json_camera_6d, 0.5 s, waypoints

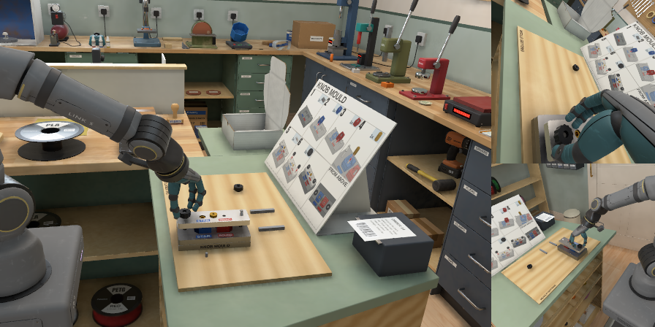R -125 94 925, -7 92 39, 58 -28 77, 34, tips 13 16 105, 20 63 105, 5 62 105. Base. Camera 1398, 5 -92 -39
{"arm": {"position": [-0.125, 0.094, 0.925], "rotation": [-0.813, -0.283, 0.509, 0.578, -0.281, 0.766], "gripper": 0.034, "thumb": [0.013, 0.016, 0.105], "index": [0.020, 0.063, 0.105], "middle": [0.005, 0.062, 0.105]}, "base": [0.000, 0.000, 0.000]}

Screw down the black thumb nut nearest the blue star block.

{"arm": {"position": [-0.125, 0.098, 0.926], "rotation": [-0.835, 0.182, -0.519, -0.548, -0.359, 0.755], "gripper": 0.020, "thumb": [0.013, 0.024, 0.105], "index": [0.020, 0.055, 0.105], "middle": [0.005, 0.056, 0.105]}, "base": [0.000, 0.000, 0.000]}
